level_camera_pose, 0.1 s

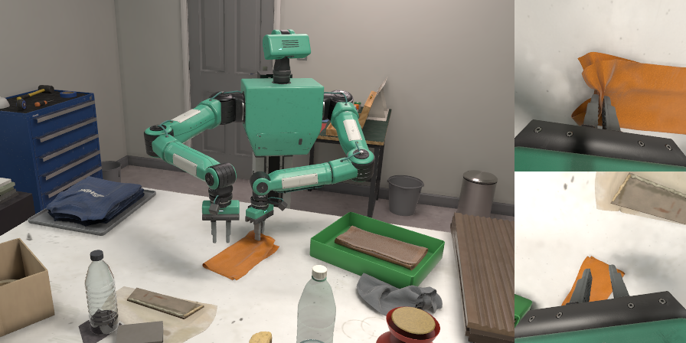R -99 718 1316, 0 100 1, -100 0 -5, 30. L 21 843 1567, -1 100 -1, -61 -1 -79, 8. Base. Camera 1687, 1 35 94, 100 -2 0
R475679579500600501400500495030 L505711642499600499439499421008 B500500500

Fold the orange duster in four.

L504705640500600499439499421005
